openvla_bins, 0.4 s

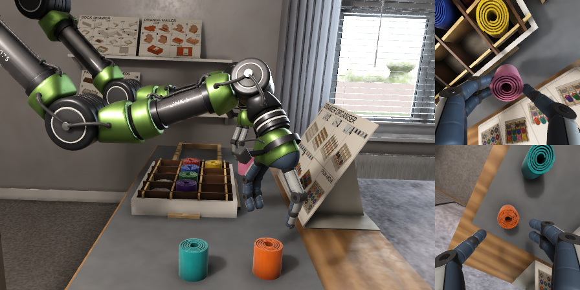R 99 119 691, -3 97 24, -60 -21 77, 72, tips 0 -45 145, 12 44 147, -12 44 147. L 93 27 1142, -3 97 24, 69 -15 71, 48, tips 0 32 145, 12 -33 147, -12 -32 147. Base. Camera 415, 4 -97 -24

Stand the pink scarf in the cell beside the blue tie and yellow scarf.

128 128 128 128 128 128 145 128 128 128 128 128 128 128 128 128 74 117 114 130 109 124 67 128 128 128 128 128 128 128 128 128 128 128 128
